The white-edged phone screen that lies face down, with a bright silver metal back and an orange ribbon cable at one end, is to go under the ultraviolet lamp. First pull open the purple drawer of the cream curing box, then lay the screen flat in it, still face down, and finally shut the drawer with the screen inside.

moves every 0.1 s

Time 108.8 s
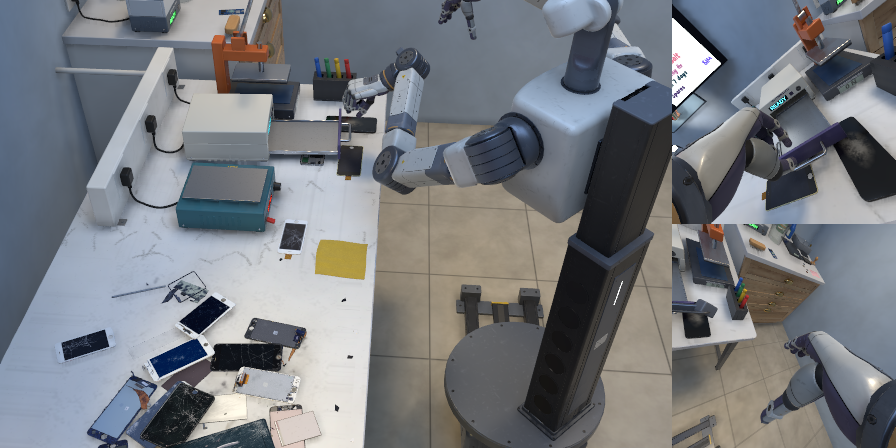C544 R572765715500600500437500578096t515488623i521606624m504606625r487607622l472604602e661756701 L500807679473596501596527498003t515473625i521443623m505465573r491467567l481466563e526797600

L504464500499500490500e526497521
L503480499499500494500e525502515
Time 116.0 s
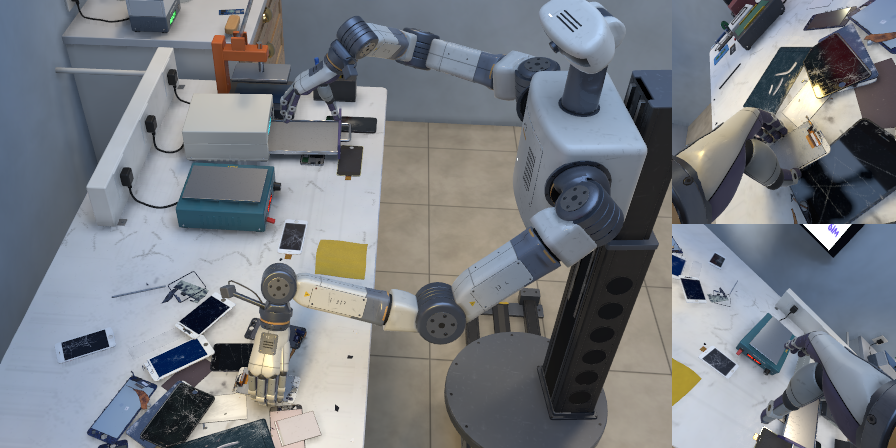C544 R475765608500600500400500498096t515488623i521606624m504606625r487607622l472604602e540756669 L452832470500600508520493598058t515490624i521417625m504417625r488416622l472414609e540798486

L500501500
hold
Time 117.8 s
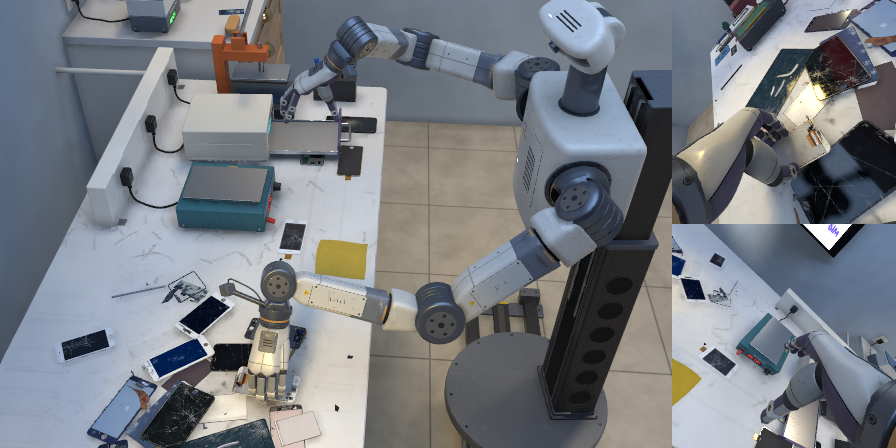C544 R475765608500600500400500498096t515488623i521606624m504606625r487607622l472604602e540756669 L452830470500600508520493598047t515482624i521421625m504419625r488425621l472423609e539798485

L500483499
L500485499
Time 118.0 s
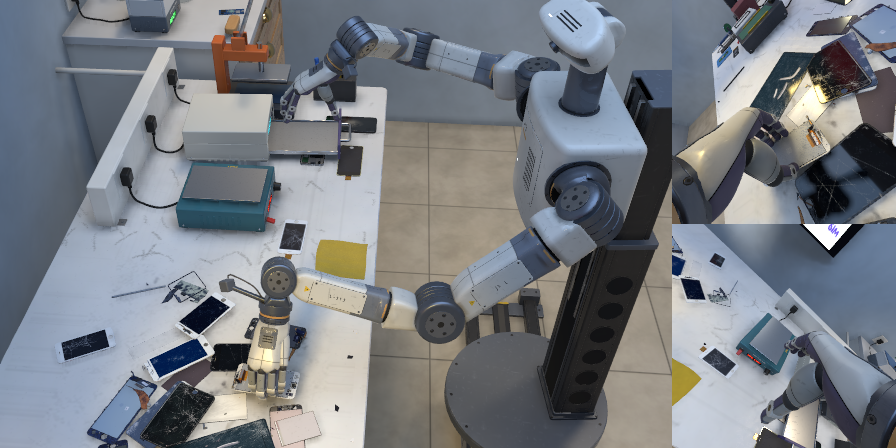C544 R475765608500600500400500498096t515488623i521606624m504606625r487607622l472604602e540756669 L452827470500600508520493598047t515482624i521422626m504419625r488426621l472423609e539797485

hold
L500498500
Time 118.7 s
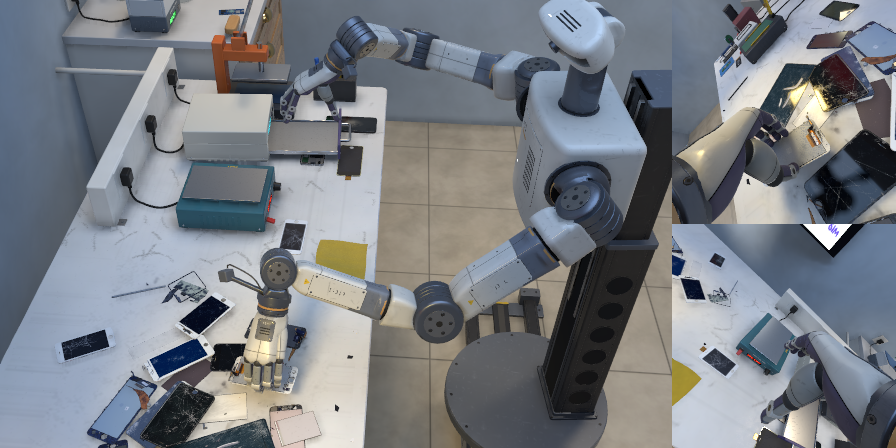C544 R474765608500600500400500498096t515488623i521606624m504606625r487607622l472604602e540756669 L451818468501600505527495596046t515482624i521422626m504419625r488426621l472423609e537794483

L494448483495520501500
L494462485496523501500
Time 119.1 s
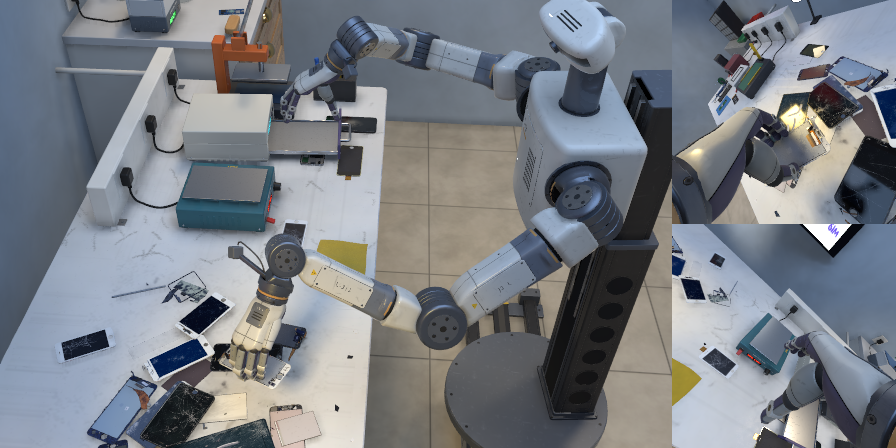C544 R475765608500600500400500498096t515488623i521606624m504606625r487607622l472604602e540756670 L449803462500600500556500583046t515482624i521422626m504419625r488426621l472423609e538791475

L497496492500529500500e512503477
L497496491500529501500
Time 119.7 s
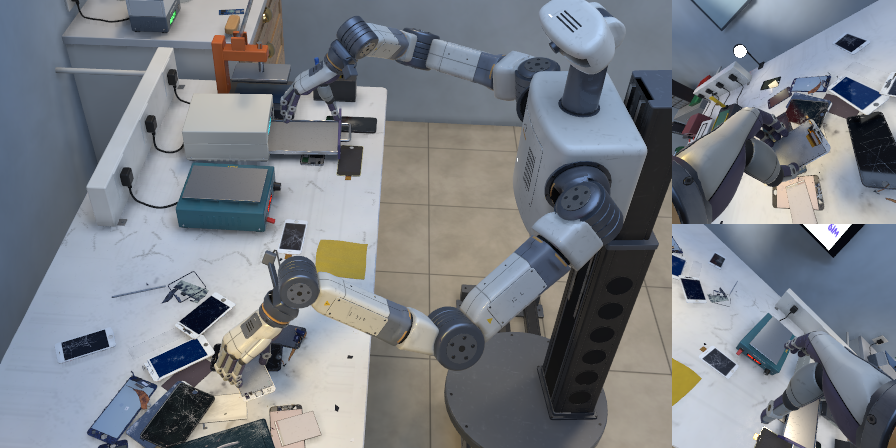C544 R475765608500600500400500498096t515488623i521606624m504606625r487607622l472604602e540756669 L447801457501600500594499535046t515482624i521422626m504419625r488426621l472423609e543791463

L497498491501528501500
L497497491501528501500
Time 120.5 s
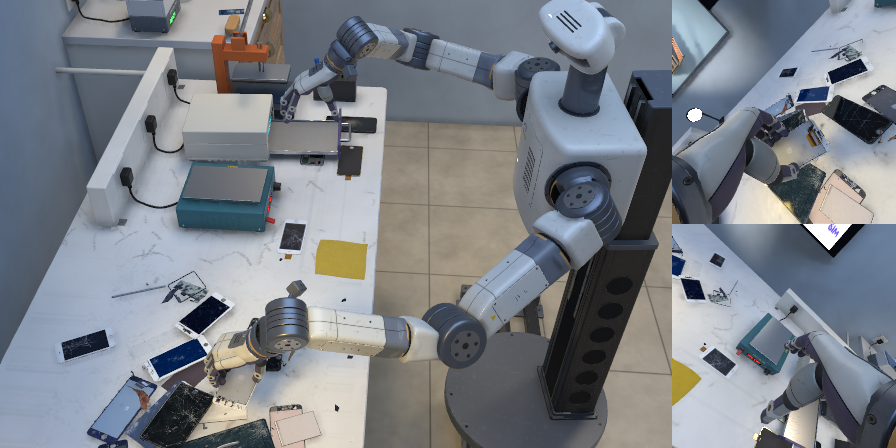C544 R475765608500600500400500498096t515488623i521606624m504606625r487607622l472604602e540756669 L445799451500600502595500470046t515482624i521422626m504419625r488426621l472423609e541781457

hold
hold
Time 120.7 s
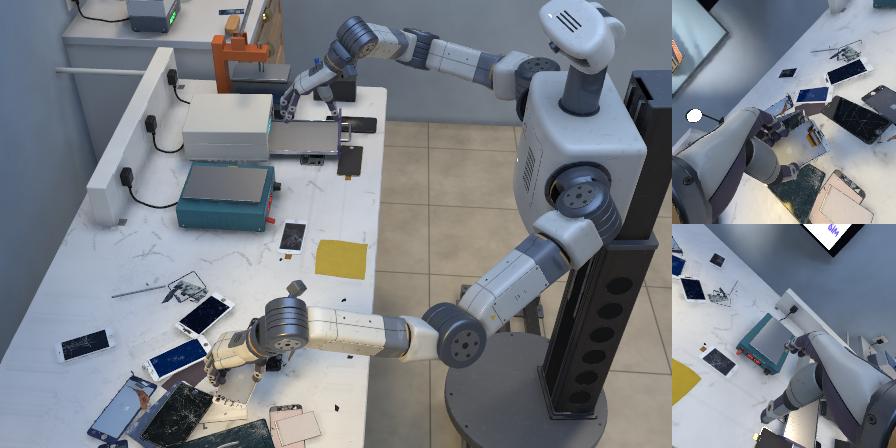C544 R475765608500600500400500498096t515488623i521606624m504606625r487607622l472604602e540756669 L445799451500600502595500470046t515482624i521422626m504419625r488426621l472423609e541781457

B500500498
B500501493
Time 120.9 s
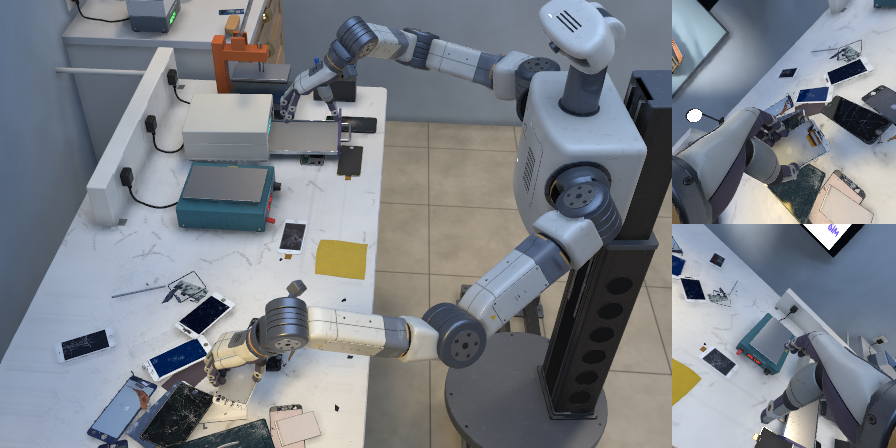C544 R475765608500600500400500499096t515488623i521606624m504606625r487607622l472604602e540756670 L445799451500600502595500470046t515482624i521422626m504419625r488426621l472423609e541781457

L500500500 B500501485
B500502476
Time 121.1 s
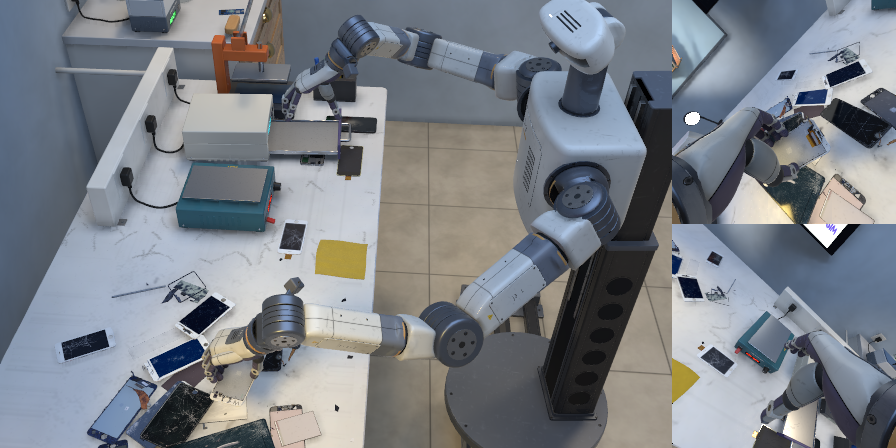C544 R476765610500600500400500501096t515488623i521606624m504606625r487607622l472604602e543756671 L443799454500600502595500468046t515482624i521422626m504419625r488426621l472423609e539781459

B500503468
B501504460
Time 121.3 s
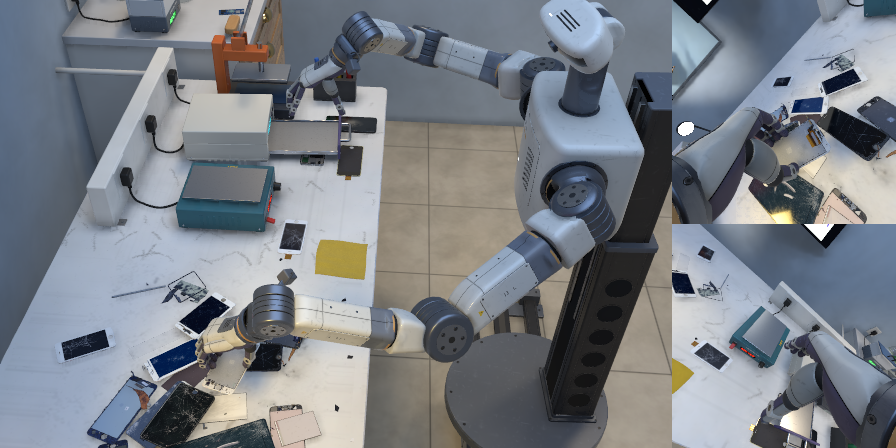C544 R478765617500600500400500505096t515488623i521606624m504606625r487607622l472604602e548756674 L439799462500600502593500464046t515482624i521422626m504419625r488426621l472423609e535781462

B501505453
B500505446
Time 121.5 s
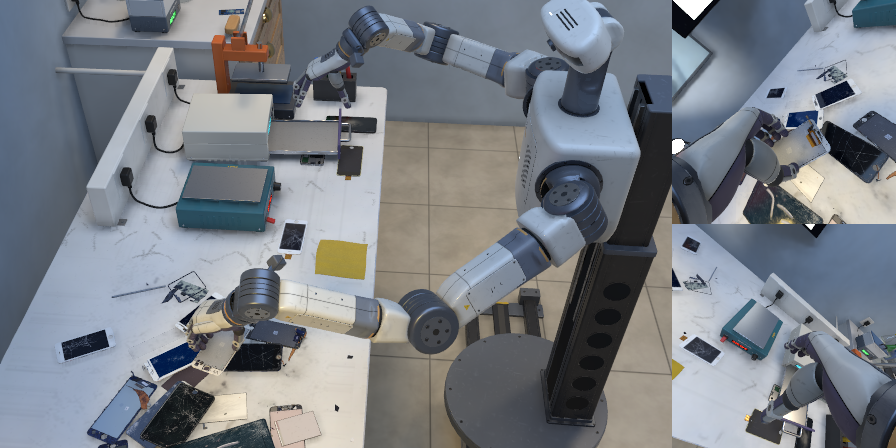C544 R482765625500600500401500512096t515488623i521606624m504606625r487607622l472604602e555756677 L432799473501600502591500458046t515482624i521422626m504419625r488426621l472423609e528781467

B499506440
B499507435
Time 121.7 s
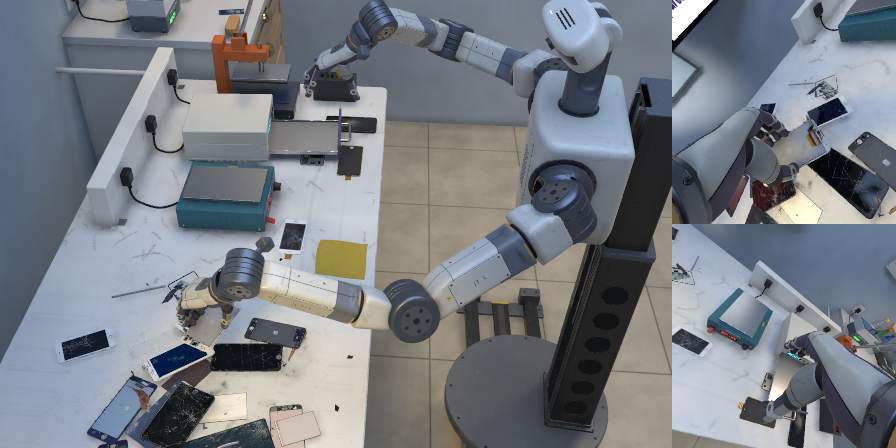C544 R488765635500600500402500520096t515488623i521606624m504606625r487607622l472604602e566756682 L426799489501600502587500450046t515482624i521422626m504419625r488426621l472423609e521781474

B499508429
B499508424
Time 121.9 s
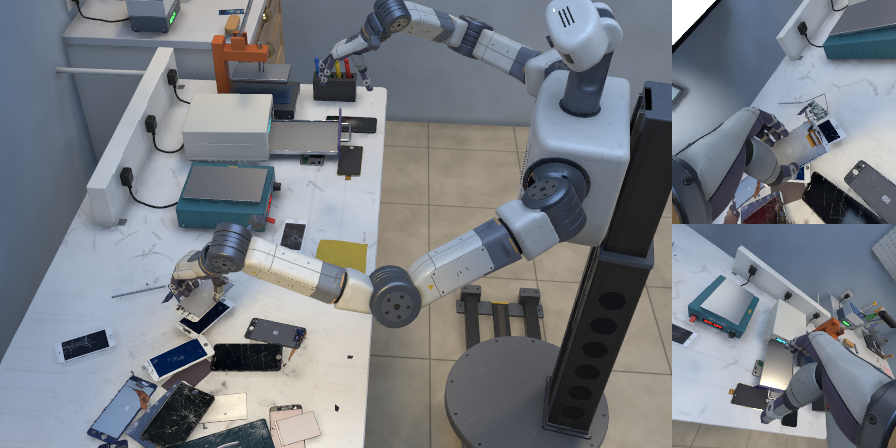C544 R497765647500600500405500530096t515488623i521606624m504606625r487607622l472604602e579756685 L420799508501600502581500442046t515482624i521422626m504419625r488426621l472423609e513781483

B499508421
B498508418
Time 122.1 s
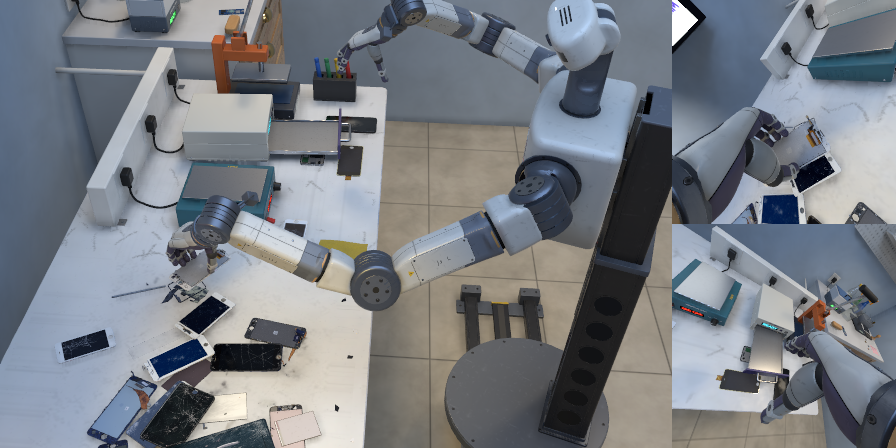C544 R508765659500600500409500541096t515488623i521606624m504606625r487607622l472604602e594756687 L416799529501600501574500433046t515482624i521422626m504419625r488426621l472423609e506781495

B496509415
B496509413
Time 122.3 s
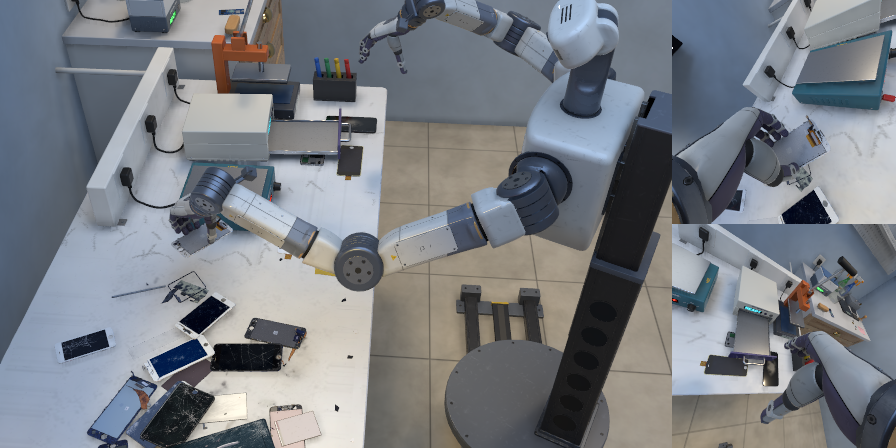C544 R523765671500600500414500552096t515488623i521606624m504606625r487607622l472604602e611756688 L415799553502600501565500424046t515482624i521422626m504419625r488426621l472423609e500781508

B496509414
B495508413
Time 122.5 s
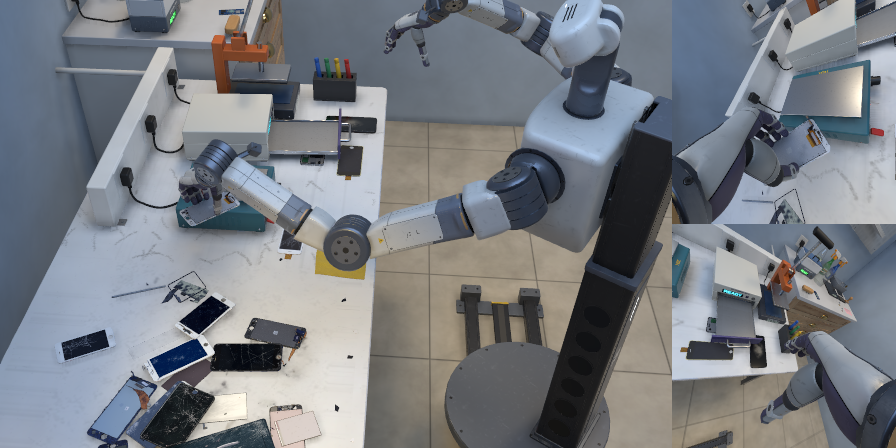C544 R539765680500600500422500562096t515488623i521606624m504606625r487607622l472604602e629756686 L417799577501600501555500417046t515482624i521422626m504419625r488426621l472423609e495781521

B495508415
B495508417
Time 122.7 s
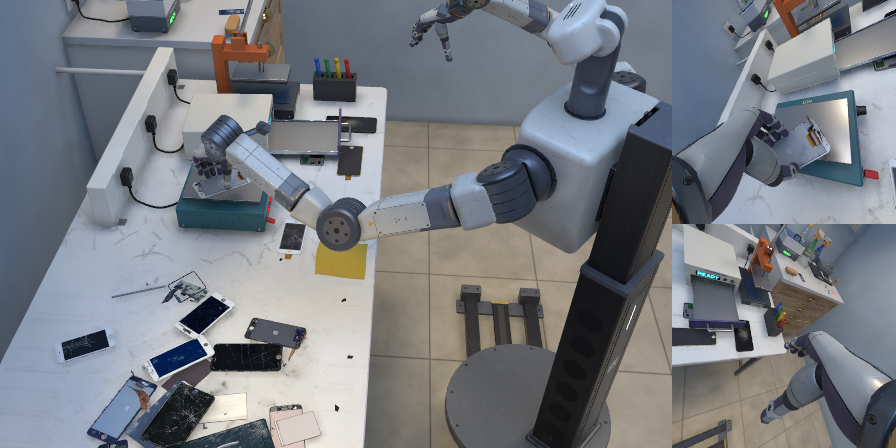C544 R556765687500600500430500571096t515488623i521606624m504606625r487607622l472604602e646756682 L422799601502600501544500410046t515482624i521422626m504419625r488426621l472423609e493781535

B494507419
B494506423
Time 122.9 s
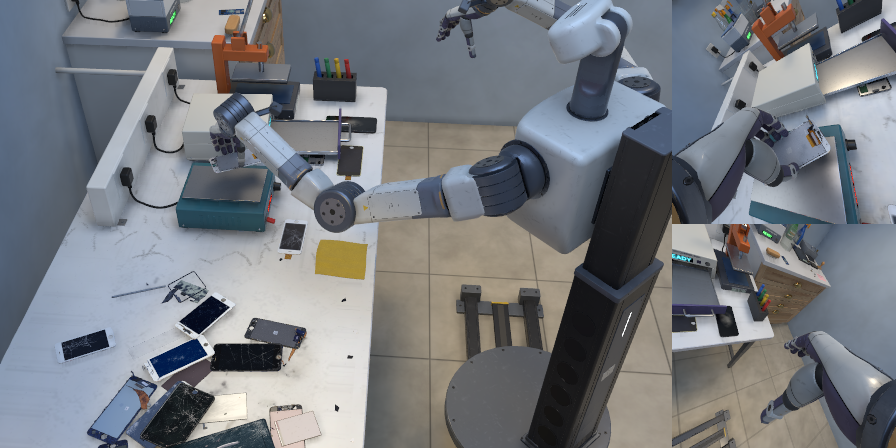C544 R573765692500600500439500579096t515488623i521606624m504606625r487607622l472604602e662756676 L430799622502600501533500406046t515482624i521422626m504419625r488426621l472423609e492781549

B494505427
B494504432
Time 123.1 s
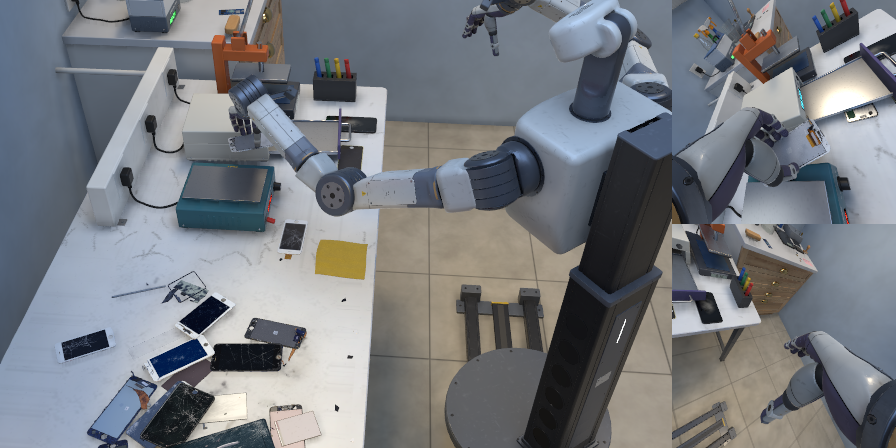C544 R589765695500600500448500585096t515488623i521606624m504606625r487607622l472604602e676756669 L439799641502600500523500403046t515482624i521422626m504419625r488426621l472423609e493781561

B495504438
B496503443
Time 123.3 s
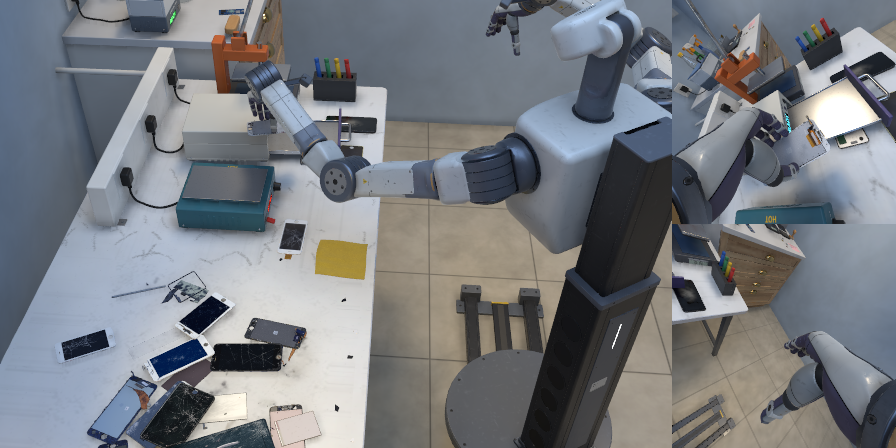C544 R604765696500600500456500590096t515488623i521606624m504606625r487607622l472604602e687756662 L449799656502600500514500401046t515482624i521422626m504419625r488426621l472423609e496781572

B496502450
B496502457
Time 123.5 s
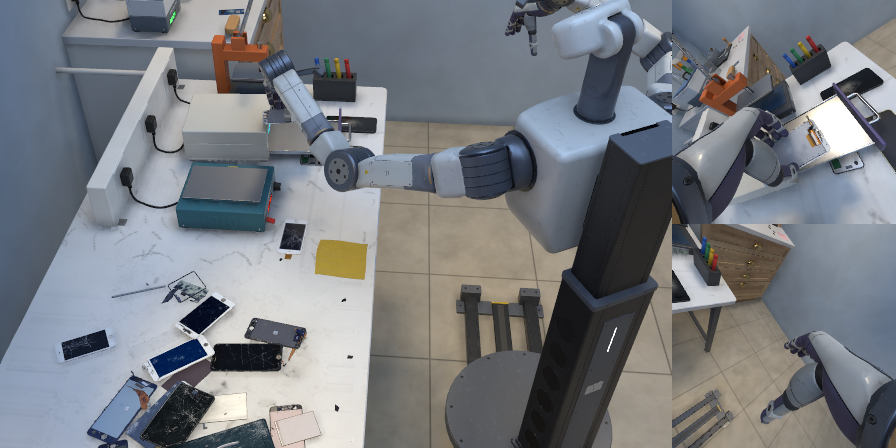C544 R615765696500600500463500593096t515488623i521606624m504606625r487607622l472604602e696756656 L458799668502600500506500400046t515482624i521422626m504419625r488426621l472423609e498781580

B497502464
B498501472
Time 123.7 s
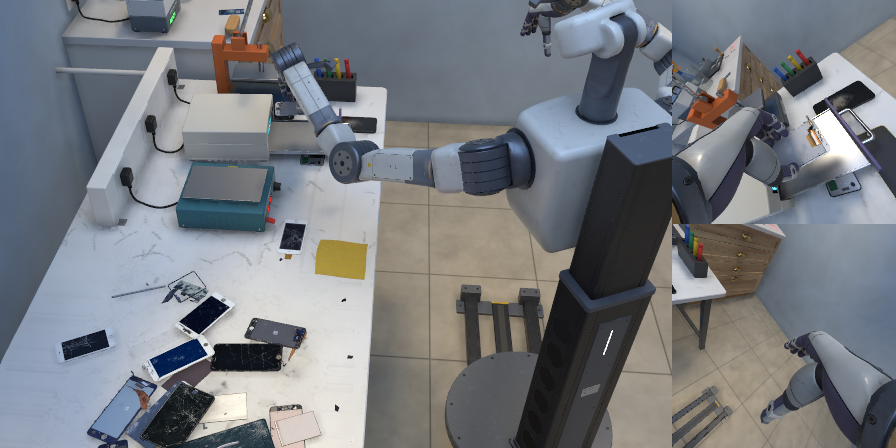C544 R624765695500600500468500595096t515488623i521606624m504606625r487607622l472604602e702756651 L466799676502600500501500400046t515482624i521422626m504419625r488426621l472423609e500781586

B498500480
B499500489
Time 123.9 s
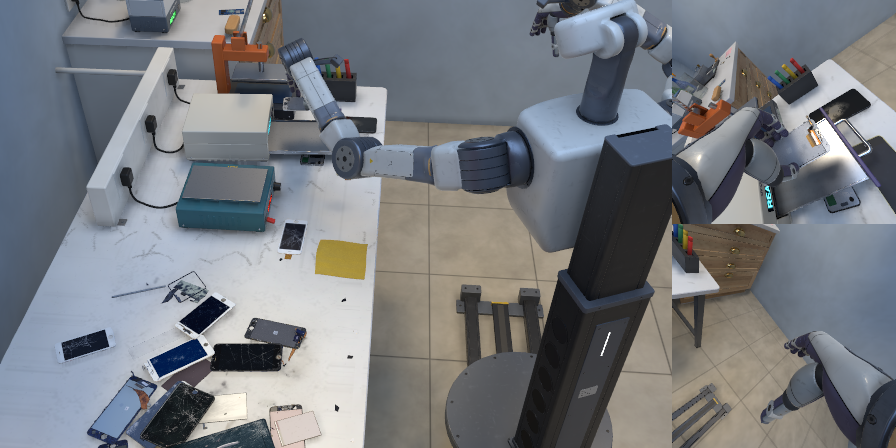C544 R629765695500600500471500596096t515488623i521606624m504606625r487607622l472604602e706756648 L470799680502600500497500400046t515482624i521422626m504419625r488426621l472423609e502781590

hold
hold
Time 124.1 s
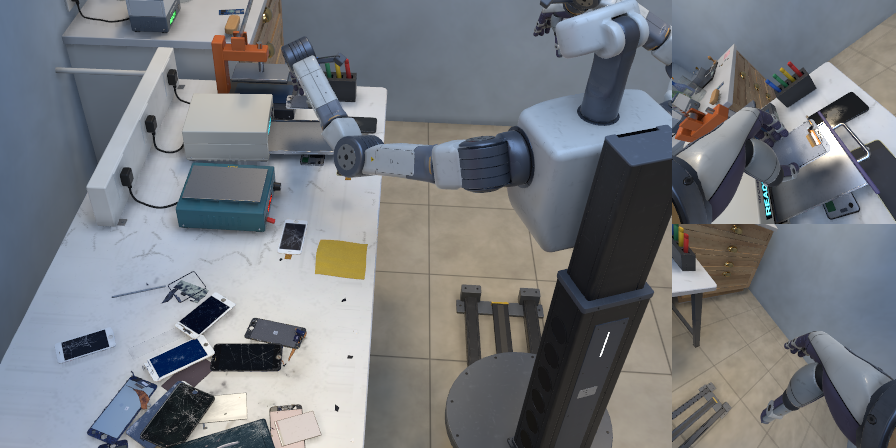C544 R630765694500600500472500596096t515488623i521606624m504606625r487607622l472604602e707756647 L471799681502600500497500400046t515482624i521422626m504419625r488426621l472423609e502781590

hold
hold
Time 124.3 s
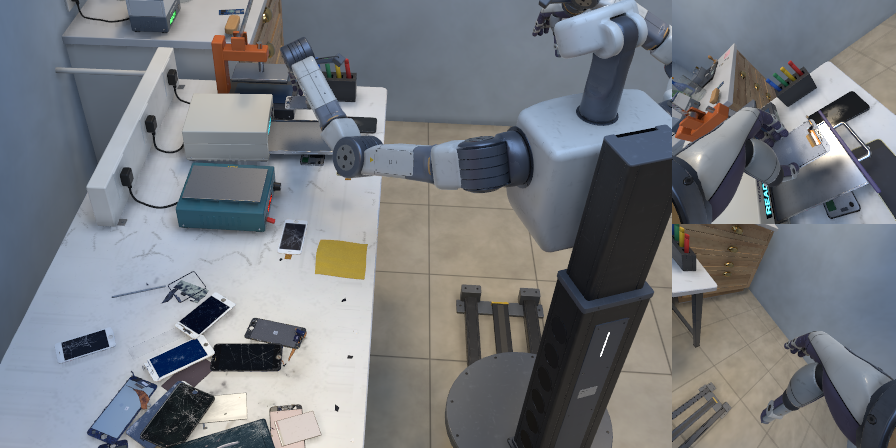C544 R630765694500600500472500596096t515488623i521606624m504606625r487607622l472604602e707756648 L471799681502600500497500400046t515482624i521422626m504419625r488426621l472423609e502781590

hold
L496516499
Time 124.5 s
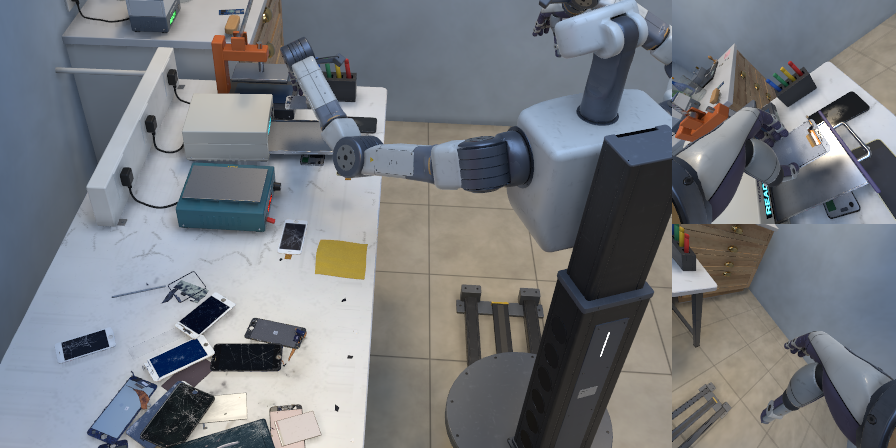C544 R630765694500600500472500596096t515488623i521606624m504606625r487607622l472604602e707756648 L471799681502600500497500400046t515482624i521422626m504419625r488426621l472423609e502781590

L492534499
L490547498
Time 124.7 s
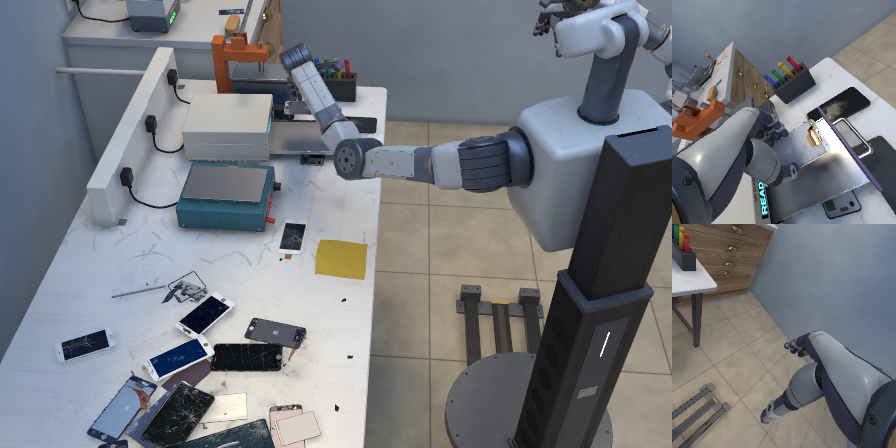C544 R630765694500600500472500596096t515488623i521606624m504606625r487607622l472604602e707756647 L469806681502600500497500400046t515482624i521422626m504419625r488426621l472423609e503783589

L492547499
L495544499
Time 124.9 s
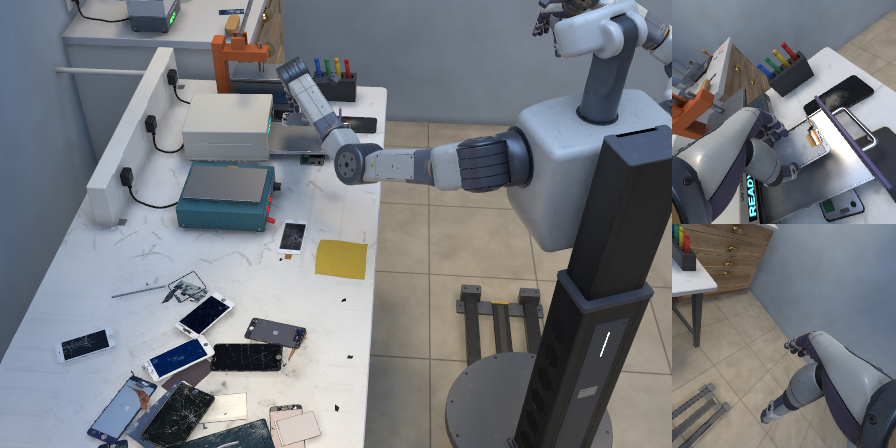C544 R630765694500600500472500596096t515488623i521606624m504606625r487607622l472604602e707756647 L468815680502600500497500400046t515482624i521422626m504419625r488426621l472423609e504785588

L498536500
L500525500
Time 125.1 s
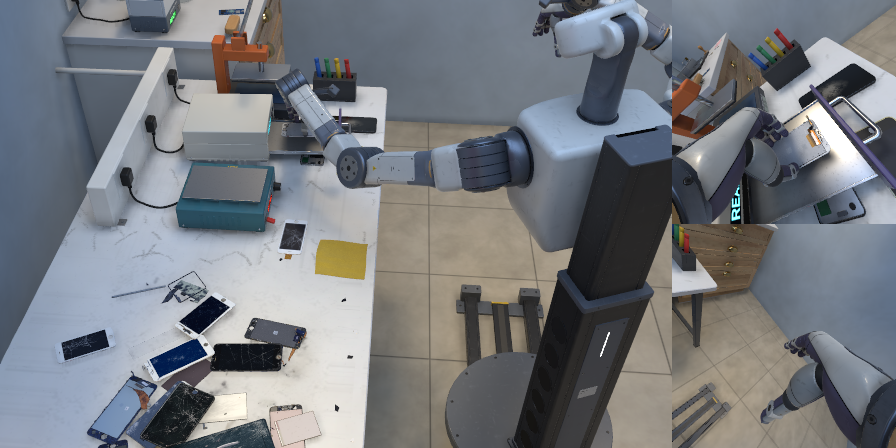C544 R630765694500600500472500596096t515488623i521606624m504606625r487607622l472604602e707756647 L467823681502600500497500400046t515482624i521422626m504419625r488426621l472423609e505787588

L500516500
L500507500
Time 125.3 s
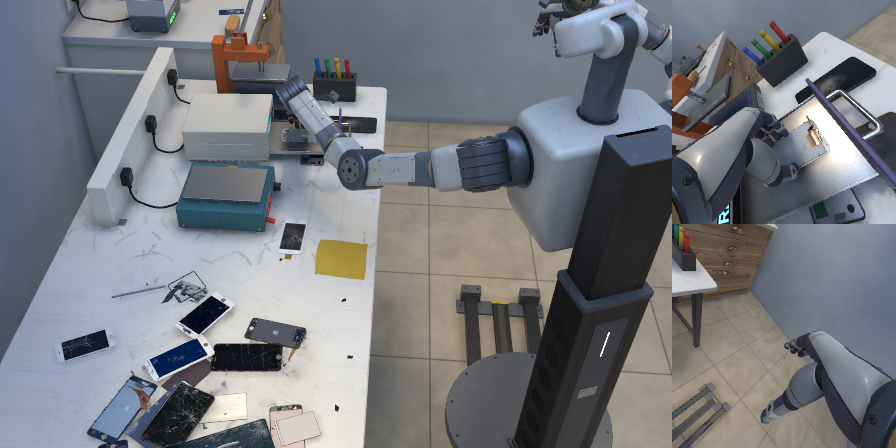C544 R630765694500600500472500596096t515488623i521606624m504606625r487607622l472604602e707756647 L467827681502600500497500400046t515482624i521422626m504419625r488426621l472423609e505788588

hold
hold
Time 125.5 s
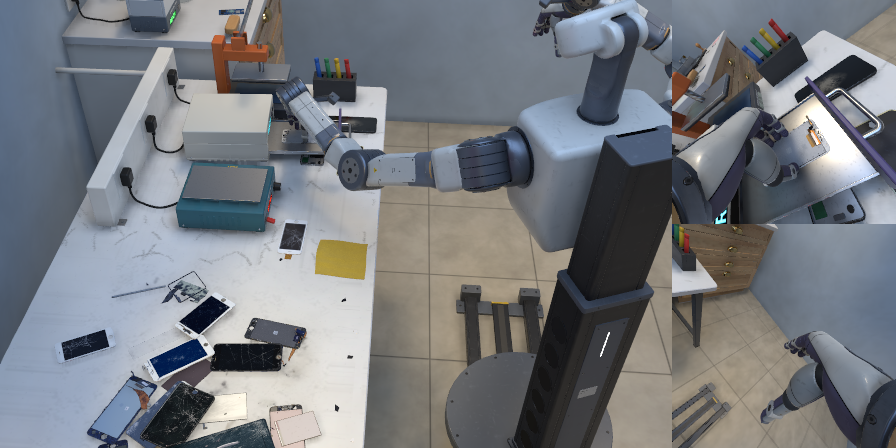C544 R630765694500600500472500596096t515488623i521606624m504606625r487607622l472604602e707756647 L467827681502600500497500400046t515482624i521422626m504419625r488426621l472423609e505789588

Lt501490498i500505499
Lt500496499i500502499m500502499r500497500l500497500
Lt500504500i500498500m500499500r500493500l500494500
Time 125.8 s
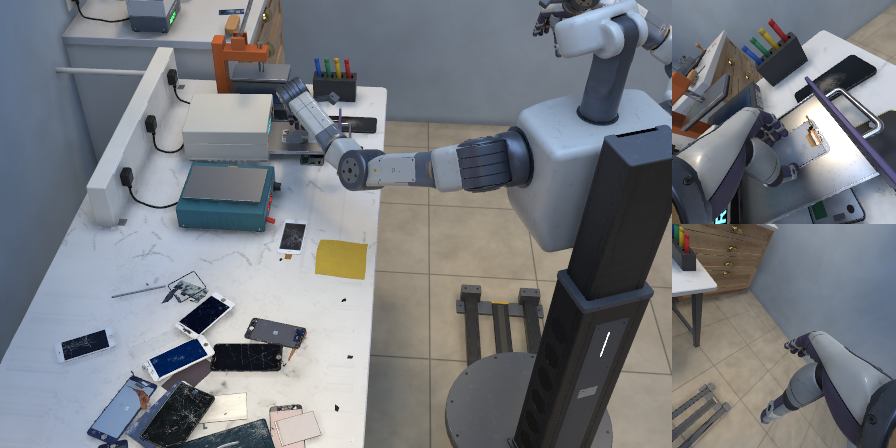C544 R630765694500600500472500596096t515488623i521606624m504606625r487607622l472604602e707756647 L467827681502600500497500400047t515482624i521421625m504419625r488424621l472421609e505789588

Lt500507500i500496500r500492500l500494500
Lt500508500l500496500
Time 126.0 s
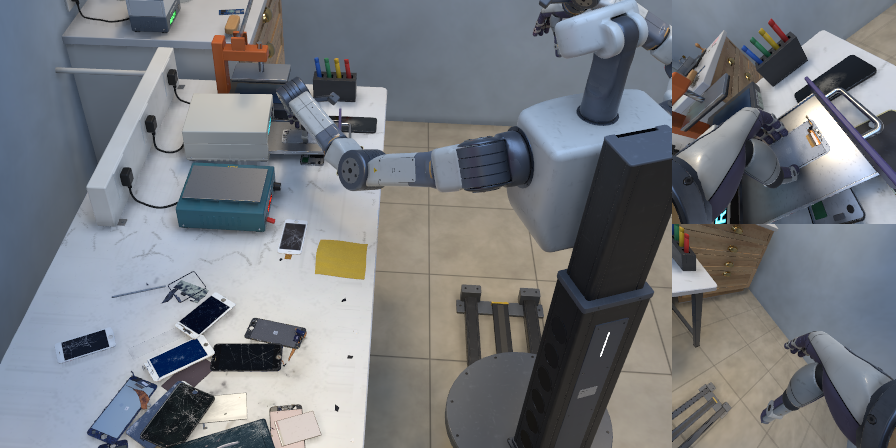C544 R630765694500600500472500596096t515488623i521606624m504606625r487607622l472604602e707756647 L467827681502600500497500400050t515485624i521420626m504418625r488419621l472417609e505789588

Li500497500
Lt500502500i500499500
Lt500499500
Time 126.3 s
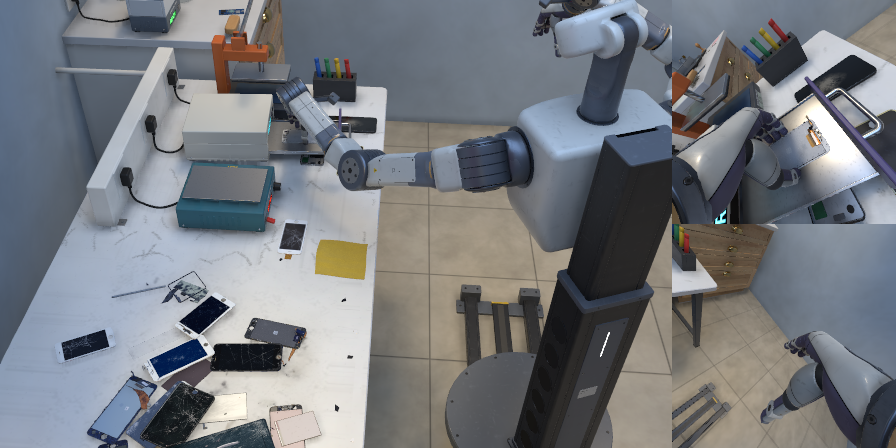C544 R630765694500600500472500596096t515488623i521606624m504606625r487607622l472604602e707756647 L467827681502600500497500400056t515489624i521417625m504418625r488417621l472415609e505789588

hold
hold
L500484500t500488500i500512500m500512500r500512500l500511500
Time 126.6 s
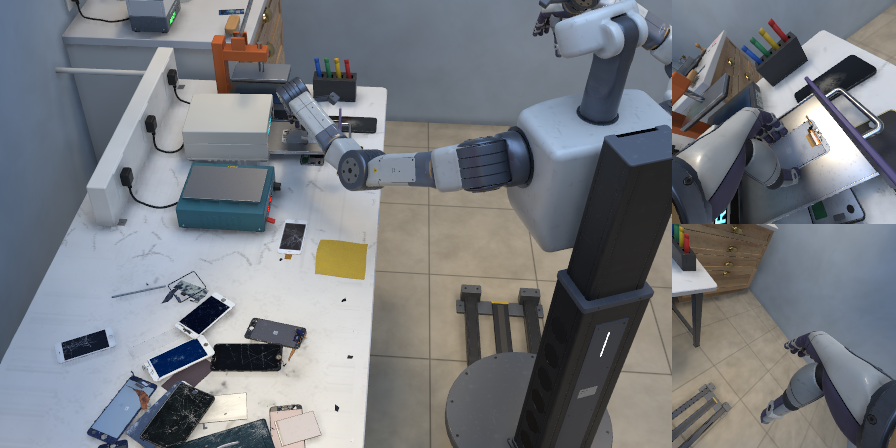C544 R630765694500600500472500596096t515488623i521606624m504606625r487607622l472604602e707756647 L467827680502600500497500400055t515488624i521418626m504418625r488418621l472416610e505789588

L502468500500499500500t500488500
L510460500501494501500t500489500i500512500m500512500r500512500l501510499
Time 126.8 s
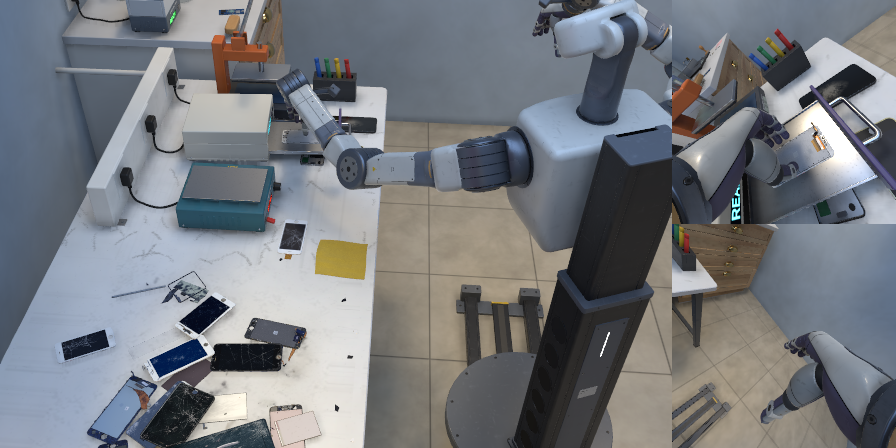C544 R630765694500600500472500596096t515488623i521606624m504606625r487607622l472604602e707756647 L468819681502600501498501400035t515479624i521428626m504429625r488428621l472426610e504787588

L520466499503487502500t500491500i500513500m500512500r500512500l501511500
L528478499505479504500t500491500i500506500m500505500r500510500l500511500
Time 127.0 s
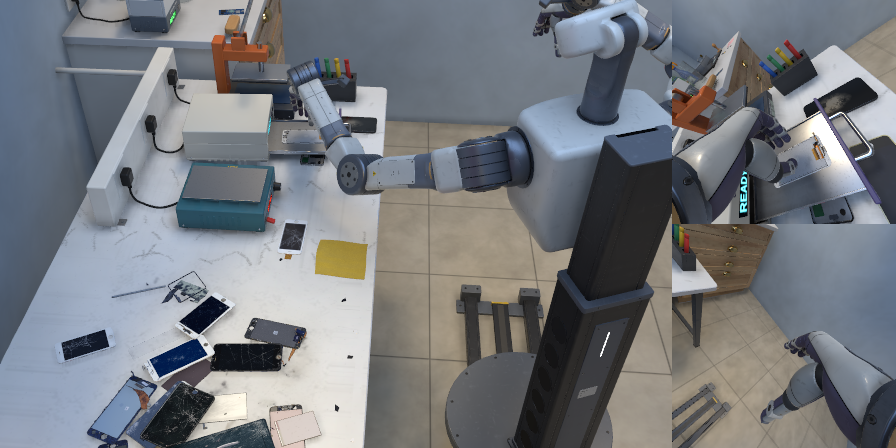C544 R630765694500600500472500596096t515488623i521606624m504606625r487607622l472604602e707756647 L472813680499600503509503400023t515474624i521436626m504436626r488435622l473432609e505790585

L533489499507473505500t500492500i500506500m500506500r500505500l500505500
L538498499507470505500t500497499i500505499m500503499r500502500l500503500
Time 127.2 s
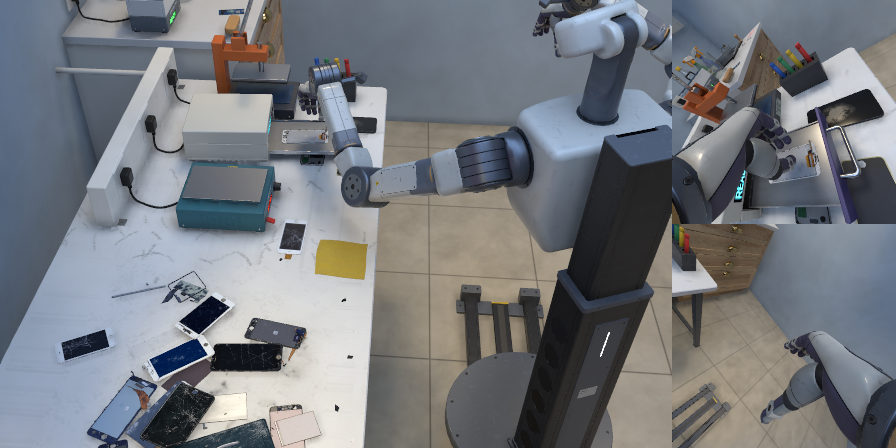C544 R630765694500600500472500596096t515488623i521606624m504606625r487607622l472604602e707756647 L479811680494600508529509405016t515469624i521438626m504438625r488438621l472436609e507797582

L540500500508470505500t501485495i500513497m500507498
L540501500508470505500t500496499i500503499m500501499
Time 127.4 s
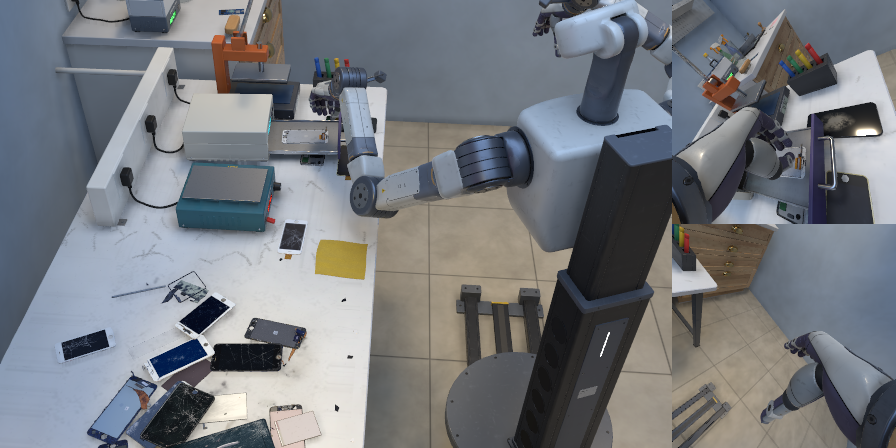C544 R630765694500600500472500596096t515488623i521606624m504606625r487607622l472604602e707756647 L487811680488599512547516413003t516462622i521445624m504441624r488439622l472437609e512803580

L541502500508469505500t501487496i500506498m500503499
L540502501507469505500t500505502i500496501m500499501
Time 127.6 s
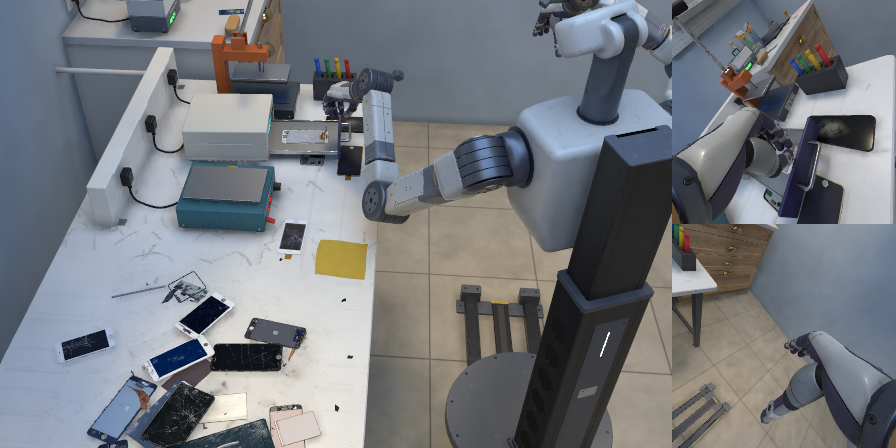C544 R630765694500600500472500596096t515488623i521606624m504606625r487607622l472604602e707756647 L495812680482597514564522427000t516458621i521446624m504442624r488439622l472437609e519808581

L540503501507469505500t500496499i500502499m500502500
L535507501507470505500t499508503i500494501m500498501e532506517
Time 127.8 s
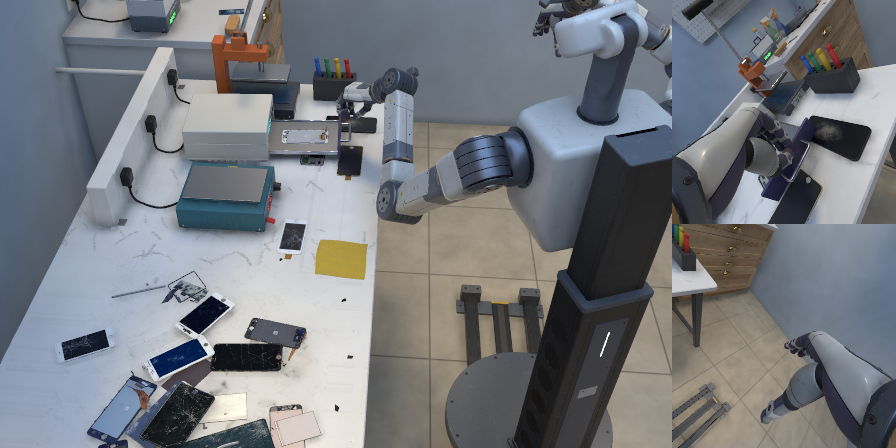C544 R630765694500600500472500596096t515488623i521606624m504606625r487607622l472604602e707756647 L503812681476596515577529444001t516460622i521445624m504442624r488439622l472437609e527811584

L529513501507470506500e525500516
L520521502505470510500i500495502e525497518
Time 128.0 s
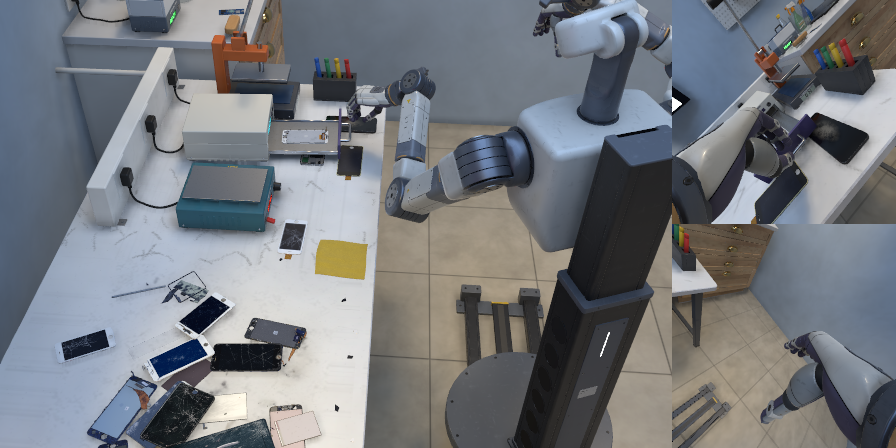C544 R630765694500600500472500596096t515488623i521606624m504606625r487607622l472604602e707756647 L508815681468594514586535463010t515465624i521440625m504440625r488439622l472437609e532812587

L515527502504471513500e529496520
L508532502503473514500
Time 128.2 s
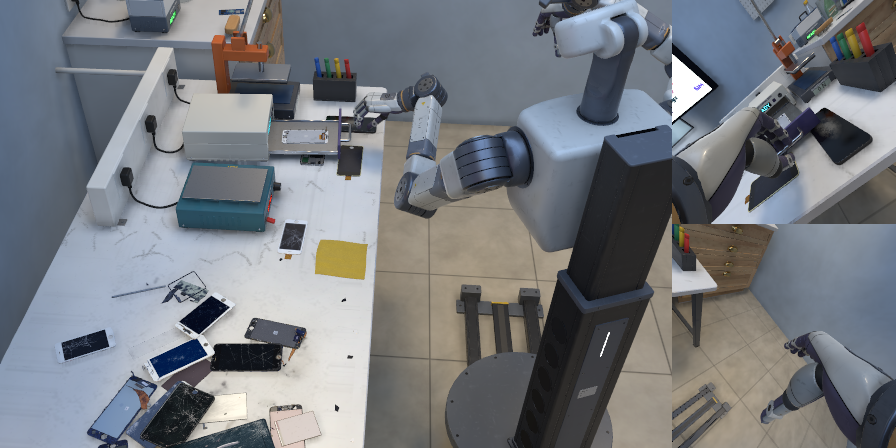C544 R630765694500600500472500596096t515488623i521606624m504606625r487607622l472604602e707756647 L510819681459591510588542477011t515466624i521439626m504440625r488439622l472437609e538811591

L501533502502476513500
L490522501501485508500
